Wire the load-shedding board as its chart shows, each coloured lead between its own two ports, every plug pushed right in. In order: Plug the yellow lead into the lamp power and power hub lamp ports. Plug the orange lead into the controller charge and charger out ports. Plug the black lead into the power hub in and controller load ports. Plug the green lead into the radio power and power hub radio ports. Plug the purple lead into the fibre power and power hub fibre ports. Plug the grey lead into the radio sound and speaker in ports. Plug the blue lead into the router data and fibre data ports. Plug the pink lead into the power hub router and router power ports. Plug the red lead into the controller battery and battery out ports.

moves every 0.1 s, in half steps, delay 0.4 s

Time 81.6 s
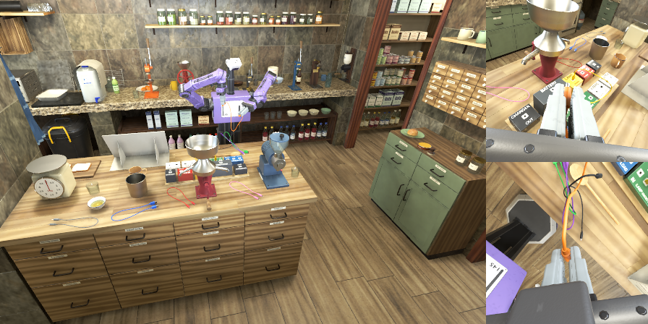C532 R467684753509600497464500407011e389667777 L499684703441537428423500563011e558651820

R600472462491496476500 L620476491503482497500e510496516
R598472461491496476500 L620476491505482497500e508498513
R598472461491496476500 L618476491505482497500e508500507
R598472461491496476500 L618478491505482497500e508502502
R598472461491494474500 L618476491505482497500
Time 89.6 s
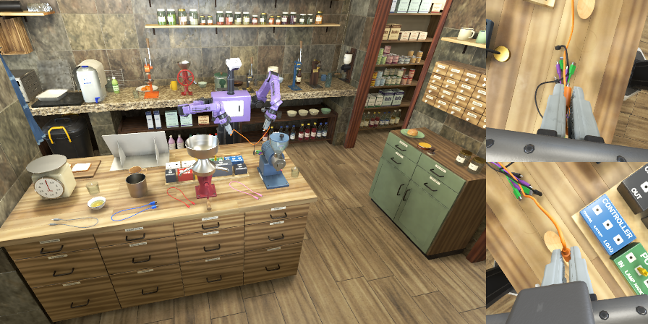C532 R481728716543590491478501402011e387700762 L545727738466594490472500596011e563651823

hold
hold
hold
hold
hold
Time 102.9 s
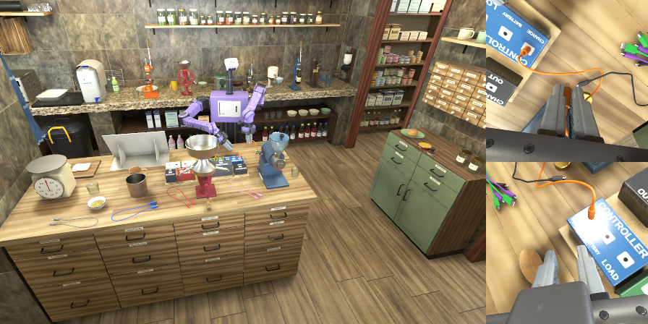C532 R482756708568573487480501402027e384724773 L514741701507599491580500560011e536665784

L469518419466564494500
L467516418465564498500
L466514420466564500500
L464516422470562503500
L461522423471556506500
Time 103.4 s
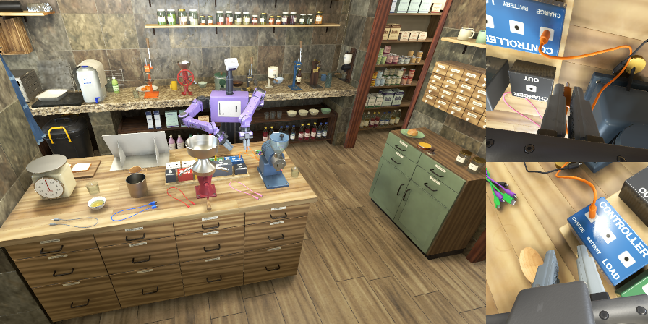C532 R482756708567573487480501402027e384724773 L509746684506595469598500519011e534672778

L466532433477540505500
L474540448
L484540466493510502500
L491536481
L497526491
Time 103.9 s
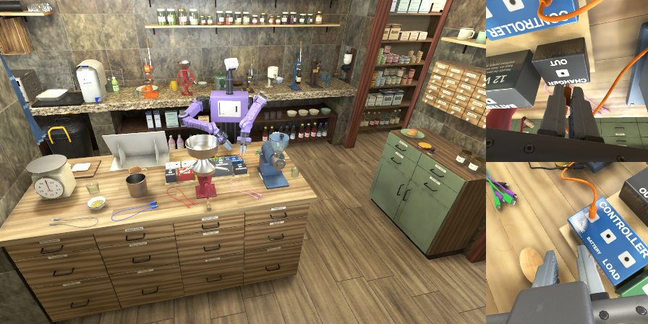C532 R482756708567573487480501402027e384724773 L502750669488586451597500476011e537682773

hold
hold
hold
hold
hold
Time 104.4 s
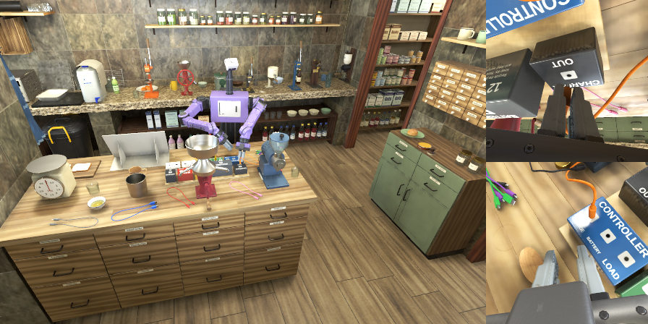C532 R482756708567573487480501402027e384724773 L499758663484584448595500469011e535693769

L499504502
L500508500
L500512500
L500514500
L500514500
L500514500
L500514500
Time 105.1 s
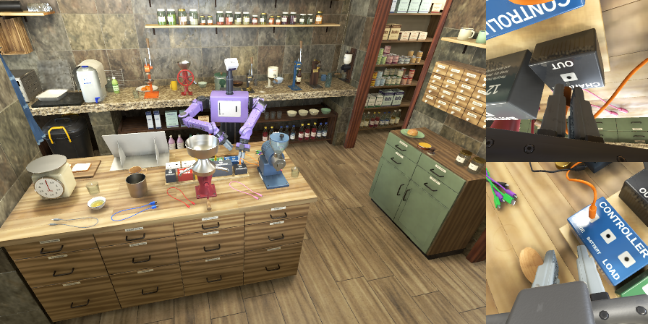C532 R482756708567573487480501402027e384724773 L499758663484584448595500470011e535693768

L499516502
L499518502
L499520502
L500522500
L500526500
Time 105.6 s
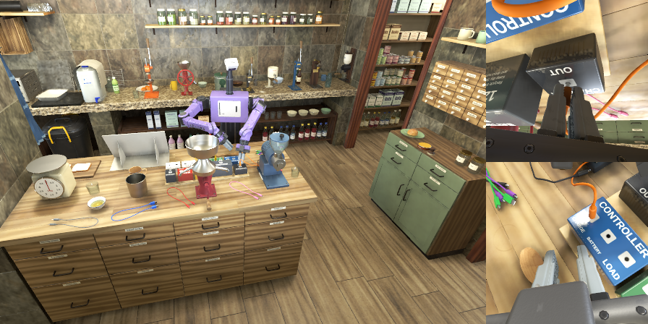C532 R482756708567573487480501402027e384724773 L499761663484584448595500470011e535694768

R501502498 L500530500
L498530499
L497532501
L497536501
L499504497503500499500
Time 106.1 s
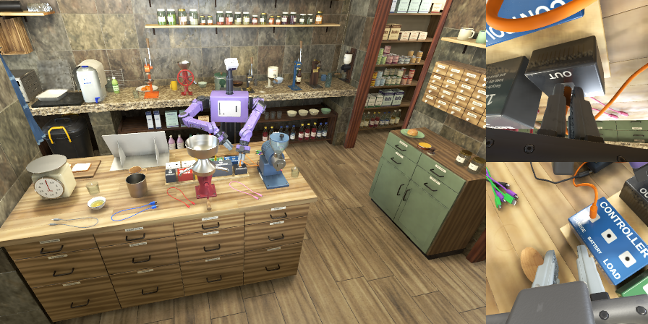C532 R482756708567573487480501402027e384724773 L499762663483583447595500470011e535695768

L499504497504500499500
hold
hold
hold
hold
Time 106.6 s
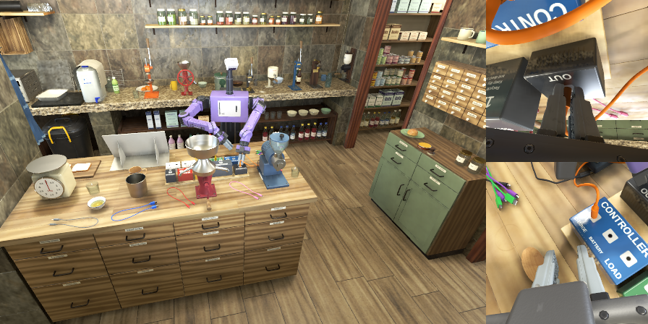C532 R482756709567573487480501402027e384724773 L499763663483582445595500470011e535695768

L497504501502502501516
hold
hold
L500500500502500501500
L501498503
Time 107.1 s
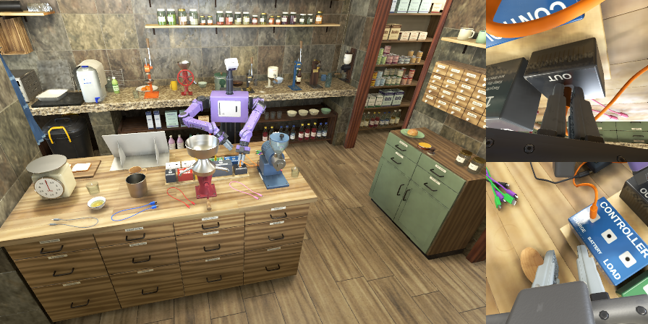C532 R482756708567573487480501402027e384724773 L499763663484583447595500470011e534695768

L503494505
L502494507
L504492508
L504490508
L503490509
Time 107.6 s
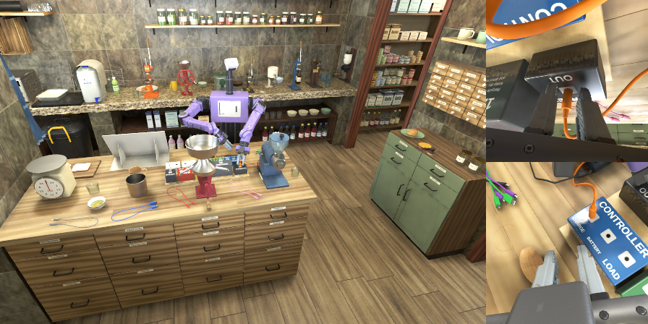C532 R482756708567573487480501402027e384724773 L499764663483584448595500469027e535695768

L505488512
L507482519
L509474524
L511470531
L514468536
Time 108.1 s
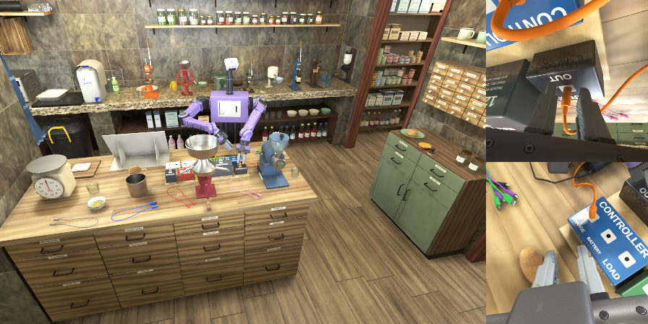C532 R482756708567573487480501402027e384724773 L499762664483584448595500469027e536693768

L518466543
L524466551
L526466556
L533466563504504499500
L543472576509518497500
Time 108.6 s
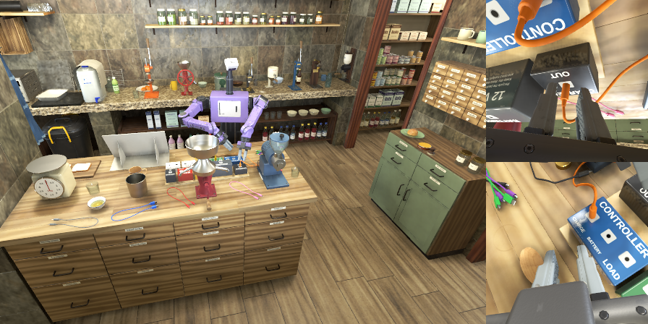C532 R482756708567573487480501402027e384724773 L501757669483584448595500469027e540684772

L555480586516532495511
L564492589519544491500
L570502585522550490500e609518534
L574510578523554488500
L577516570523556486500
